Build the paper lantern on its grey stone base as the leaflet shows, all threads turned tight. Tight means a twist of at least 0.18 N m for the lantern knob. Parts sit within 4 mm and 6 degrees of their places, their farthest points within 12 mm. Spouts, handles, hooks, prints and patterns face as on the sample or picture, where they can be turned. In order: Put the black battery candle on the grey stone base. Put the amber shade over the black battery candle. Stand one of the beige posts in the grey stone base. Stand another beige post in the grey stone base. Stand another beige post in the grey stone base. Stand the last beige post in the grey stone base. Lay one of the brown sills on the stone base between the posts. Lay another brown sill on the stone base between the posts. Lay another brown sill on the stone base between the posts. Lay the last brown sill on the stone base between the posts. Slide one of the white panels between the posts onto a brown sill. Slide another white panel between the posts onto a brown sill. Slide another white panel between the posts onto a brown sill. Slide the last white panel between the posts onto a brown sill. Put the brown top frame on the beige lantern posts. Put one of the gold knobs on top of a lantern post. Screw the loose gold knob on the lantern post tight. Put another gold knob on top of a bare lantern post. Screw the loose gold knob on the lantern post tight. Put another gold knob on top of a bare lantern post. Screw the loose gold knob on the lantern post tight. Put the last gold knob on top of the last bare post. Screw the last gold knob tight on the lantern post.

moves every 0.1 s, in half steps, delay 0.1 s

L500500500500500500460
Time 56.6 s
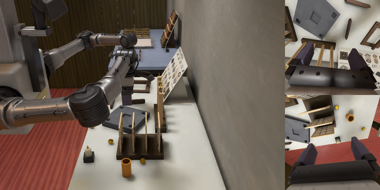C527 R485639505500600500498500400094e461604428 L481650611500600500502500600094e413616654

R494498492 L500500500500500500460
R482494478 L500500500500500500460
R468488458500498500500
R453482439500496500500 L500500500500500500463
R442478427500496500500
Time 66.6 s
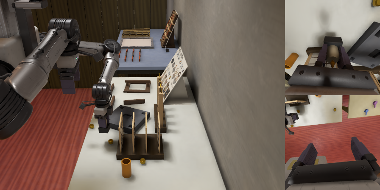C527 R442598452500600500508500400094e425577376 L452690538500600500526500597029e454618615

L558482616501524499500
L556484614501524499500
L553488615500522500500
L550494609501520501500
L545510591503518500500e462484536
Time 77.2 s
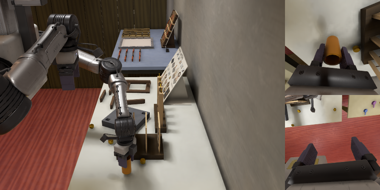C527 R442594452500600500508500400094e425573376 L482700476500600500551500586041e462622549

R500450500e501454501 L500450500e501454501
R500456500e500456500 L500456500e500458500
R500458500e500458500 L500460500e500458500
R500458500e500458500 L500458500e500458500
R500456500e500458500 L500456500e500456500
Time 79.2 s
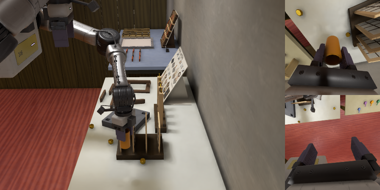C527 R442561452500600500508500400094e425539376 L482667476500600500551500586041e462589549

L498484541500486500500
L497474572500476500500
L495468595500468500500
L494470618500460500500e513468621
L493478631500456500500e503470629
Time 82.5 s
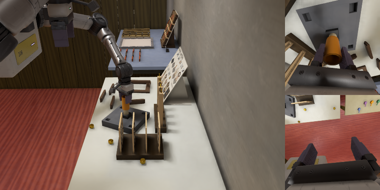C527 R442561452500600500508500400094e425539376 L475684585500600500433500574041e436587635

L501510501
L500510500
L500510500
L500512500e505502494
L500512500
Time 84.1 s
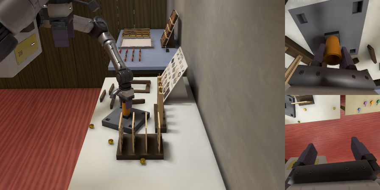C527 R442561452500600500508500400094e425539376 L475692585500600500433500574041e437591632

hold
hold
hold
L500500500500500500518
hold
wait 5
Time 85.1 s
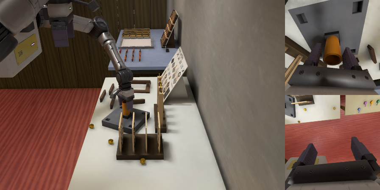C527 R442561452500600500508500400094e425539376 L475692585500600500433500574059e437591632

hold
L500494500
L500476500
L501452501
L509426505500502500500
L519410512500508500500
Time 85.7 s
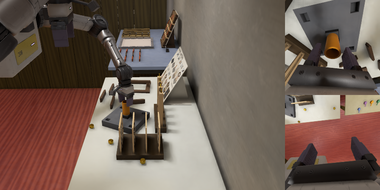C527 R442561452500600500508500400094e425539376 L476686585500600500433500574059e436589634

L541406526500518500500e496442523
L563414543500528500500
L587428556500538500500
L600440565500542500500
L604446566501546501500
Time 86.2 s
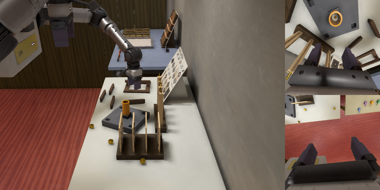C527 R442561452500600500508500400094e425539376 L491664595500600500451501587059e435576639

L604448566500546500500
L603458565500546500500
L594474563501542499500e539502460
L578496551501536499500e543512452
L562512539501528499500
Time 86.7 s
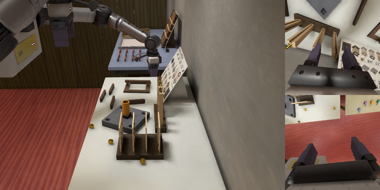C527 R442561452500600500508500400094e425539376 L516654612500600499488501599059e443574632

L541518526500520500500
L524516516500512500500
hold
L503504503
hold
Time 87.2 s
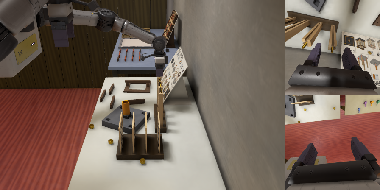C527 R442561452500600500508500400094e425539376 L524656617500600499500501600059e449579623

hold
L499512499501500499481
L499524499
L499536499501502501500
L501538499
L501538499
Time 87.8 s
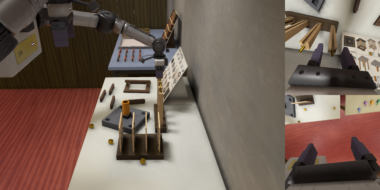C527 R442561452500600500508500400094e425539376 L524661617500600500500500600045e449581622

L500534500501500499500
L500526500
L500516500
L500508500
hold
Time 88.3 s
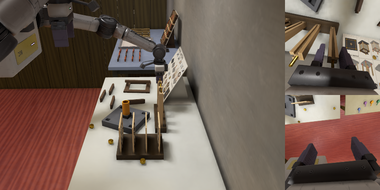C527 R442561452500600500508500400094e425539376 L524668616500600501501499600040e450586618

hold
hold
L501500501500500500470
hold
hold
hold
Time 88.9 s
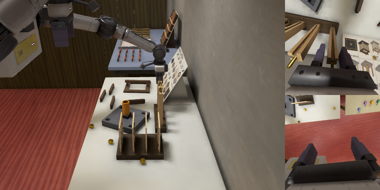C527 R442561452500600500508500400094e425539376 L524669617501600501501499600040e450587617

hold
hold
hold
hold
L500488500
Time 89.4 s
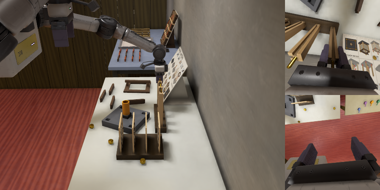C527 R442561452500600500508500400094e425539376 L524669617501600501501499600022e451587617

L500470500
L496442499500504500500e491456535
L487420494500512500500e483438549
L466408483500526500500
L442414469499546501500
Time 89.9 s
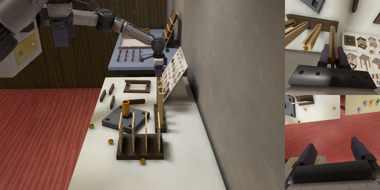C527 R442561452500600500508500400094e425539376 L523656616501600501507499600022e449579624

L414428455499564501500
L396442445499580501500
L388450440499588501500e441462557
L388452440499590501500e443468549
L395458444499582501500e454474537
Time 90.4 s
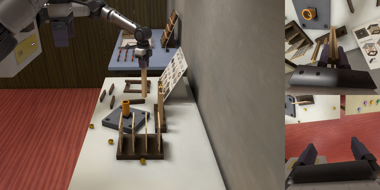C527 R442561452500600500508500400094e425539376 L499639603501600500565499576022e434566641

L405466450500574503500
L411478453500570503500
L409490451499572501500
L409500451499570501500
L418504456500564500500
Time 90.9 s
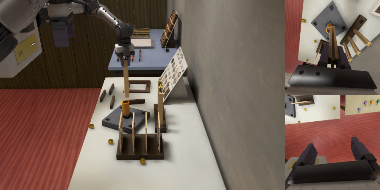C527 R442561452500600500508500400094e425539376 L474633590501600499598500520022e424562649

L427514462500558500500
L431532463499556501500e503510497
L431556463500554503500e514518491
L433574464500552500500e518526489
L445582472500542500500
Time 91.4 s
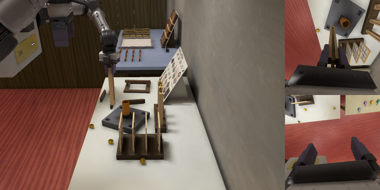C527 R442561452500600500508500400094e425539376 L456641580500600500595500469022e423564649

L466580483500526500500
L487566494
L497546497500502500500
L500526500
L500510500
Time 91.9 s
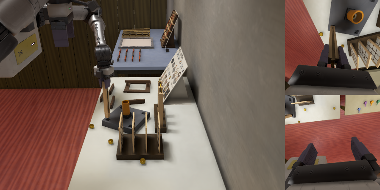C527 R442561452500600500508500400094e425539376 L449658577500600500589500454022e427573646

hold
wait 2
L500500500
L500504500
L500506500499502499500
L500508500
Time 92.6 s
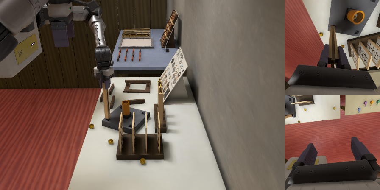C527 R442561452500600500508500400094e425539376 L449659577500600500589500454022e427574645

L499508501
L500508500
L500510500
L500510500
L500512500
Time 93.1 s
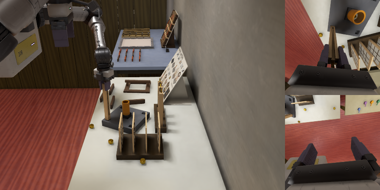C527 R442561452500600500508500400094e425539376 L449661577500600499588499453022e427575645

L500512500
L500514500
L500514500
L500516500
L500516500
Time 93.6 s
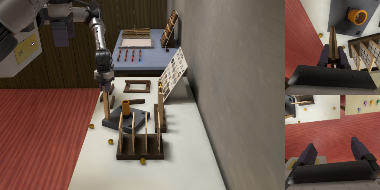C527 R442561452500600500508500400094e425539376 L449663577500600499588499453022e428576645

L499518501
L499518501
L499518501
L500518500
L500518500
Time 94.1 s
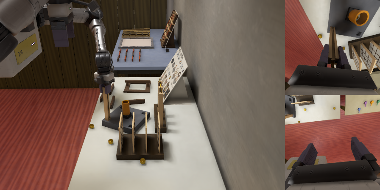C527 R442561452500600500508500400094e425539376 L449666577500600499588499453022e428578644

L500518500
L500518500
L500518500
L499518501
L499500499500500500500
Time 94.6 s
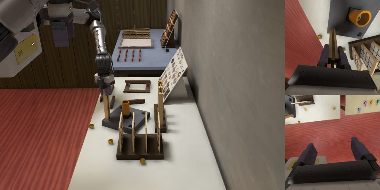C527 R442561452500600500508500400094e425539376 L449668577500600499588500453022e429579643

L500500500
hold
hold
hold
hold
L500500500500500500517
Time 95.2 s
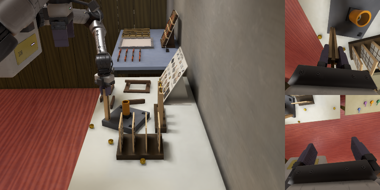C527 R442561452500600500508500400094e425539376 L449668577500600499588500453022e429579643

L499500501
hold
hold
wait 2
L500498500
L500484500
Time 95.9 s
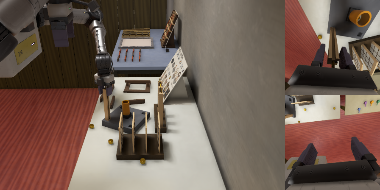C527 R442561452500600500508500400094e425539376 L449668577500600499588500453039e428579644

L500466500
L503440500
L503422500
L510422504500498500500
L523436507500494500500
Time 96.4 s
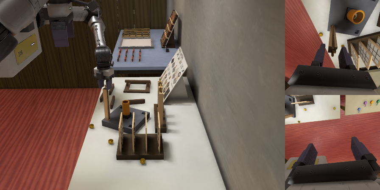C527 R442561452500600500508500400094e425539376 L449657577500600499588500453039e426574646

L549458514500490500500
L575476521500488500500e512476495
L598490528500482500500
L615496533500480500500
L622500534500478500500
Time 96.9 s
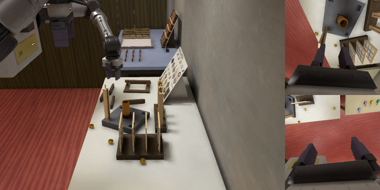C527 R442561452500600500508500400094e425539376 L464647581500600499593499462039e427567647

L624502536501478499500
L624504536501478499500e549500460
L624504536500478500500
L615502533500478500500
L602504530501480499500
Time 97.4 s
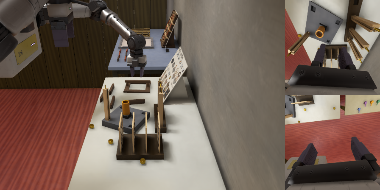C527 R442561452500600500508500400094e425539377 L496647590500600499598500481039e438567638

L588514525501484499500
L579526522501486499500
L568536520501488499500
L555540517501490499500
L539536511503492500500
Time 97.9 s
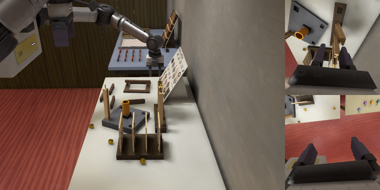C527 R442561452500600500508500400094e425539377 L518651597500600499600500495039e448574625

L523526507
L510514504500498500500e509504484
L503506503
hold
hold
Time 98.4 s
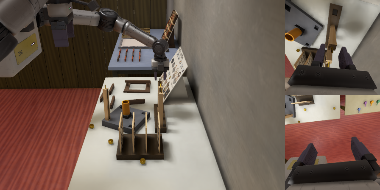C527 R442561452500600500508500400094e425539376 L524657599500600499600500500039e452577619

L499512499
L500522500
L499534499
L499538499501500499500
L499538499
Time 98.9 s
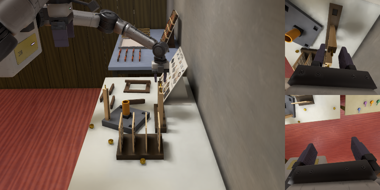C527 R442561452500600500508500400094e425539376 L524661599500600499600500499039e452580617

L500534500
L500526500501500501500
L499516501
L500508500
L500502500
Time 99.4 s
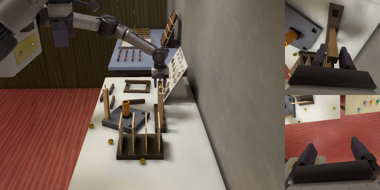C527 R442561452500600500508500400094e425539376 L524668598500600500600500500039e453585614

hold
hold
L500500500500502500471
hold
L500500500500500500500
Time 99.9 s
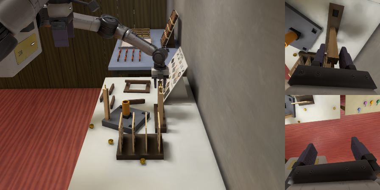C527 R442561452500600500508500400094e425539376 L524669598500600500600500499039e453585614

hold
hold
hold
hold
hold
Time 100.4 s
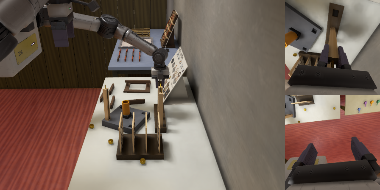C527 R442561452500600500508500400094e425539376 L524669598500600500600500499022e453585614

L500496500
L500482500
L499462501
L493438502500496500500
L482424505500488500500e486446546
L459426509500478500500e472442561
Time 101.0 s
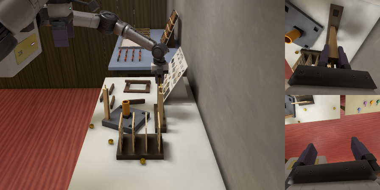C527 R442561452500600500508500400094e425539376 L523659598500600501600500501022e452581618

L436442515500466500500e453448573
L406462521499450501500e437462583
L387478525499438501500e424470585
L376486528499430501500e411476584
L373490528499428501500e408482576
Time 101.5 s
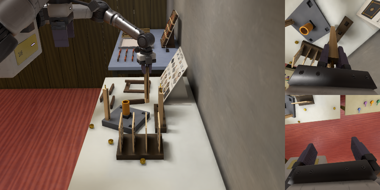C527 R442561452500600500508500400094e425539376 L502648603501600501592499540022e439568637

L375492525499430501500e405488568
L381496525499436501500e404494559
L398510521500444500500e422500543
L420530517500456500500
L448548510499470501500
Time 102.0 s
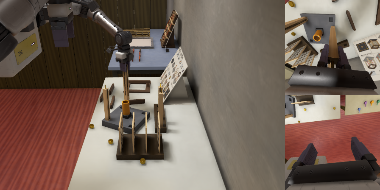C527 R442561452500600500508500400094e425539376 L473647609501600500556499583022e415566653

L469556507499482501500
L485548505
L493532502
L500514500500500500500
hold
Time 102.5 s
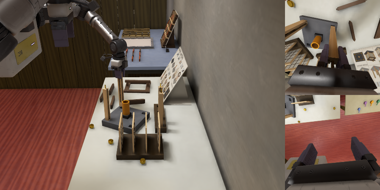C527 R442561452500600500508500400094e425539376 L467658611500600500547500589022e412569654

hold
L500500500
hold
L500502500
L500506500
L500508500
L500508500
L500508500
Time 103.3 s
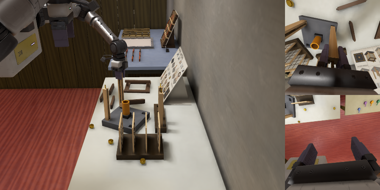C527 R442561452500600500508500400094e425539376 L467660611500600500546500589022e413570654

L500510500
L500510500
L500510500
L500510500
L500512500
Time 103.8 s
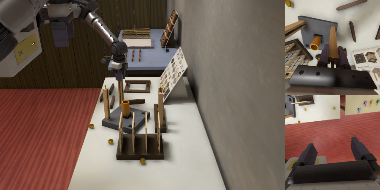C527 R442561452500600500508500400094e425539376 L467662611500600500546500589022e414571654

L500514500
L500514500
L500514500
L500514500
L500514500
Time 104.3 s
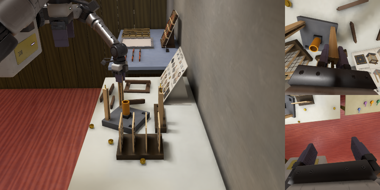C527 R442561452500600500508500400094e425539376 L467664611500600500546500589022e415572653

L500514500
L500516500
L500516500
L500514500
L500514500
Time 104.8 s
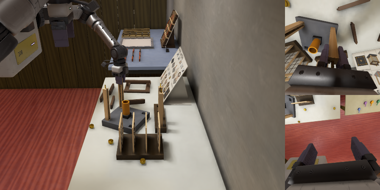C527 R442561452500600500508500400094e425539376 L467667611500600500546501589022e416573652

L500514500
L497518500
L497522500
L499500499500500500500
hold
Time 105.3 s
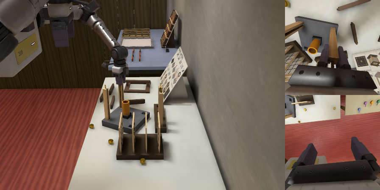C527 R443561453500600500508500400094e425539376 L467668611499600499546501589022e416574652

hold
hold
hold
hold
L499502499501500499517
hold
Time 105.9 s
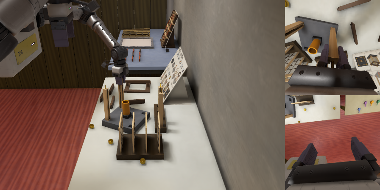C527 R442561452500600500508500400094e425539376 L467668611499600500546501589022e416574652

L499500501
hold
hold
hold
hold
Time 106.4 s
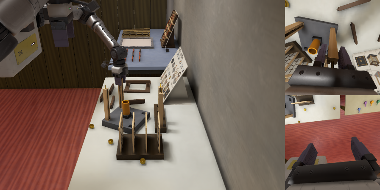C527 R442561452500600500508500400094e425539376 L467668611500600500546500589038e416574652

hold
L500496500
L500478500
L500456500
L501428501
L503410497
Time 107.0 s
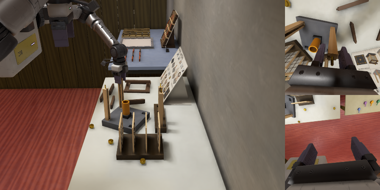C527 R442561452500600500508500400094e425539376 L467664611500600500546500589039e414572653

L506412487500498500500
L511430472499494501500
L524460449499490501500e539486484
L538486427500486500500
L556506405500482500500
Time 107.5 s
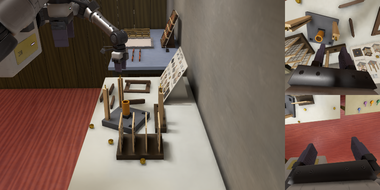C527 R442561452500600500508500400094e425539376 L469645605500600500543500590039e413566654

L566520393500478500500
L582526393500476500500
L594526401499476499500
L604526413500474497500e592526406
L610526424501474499500e584524400
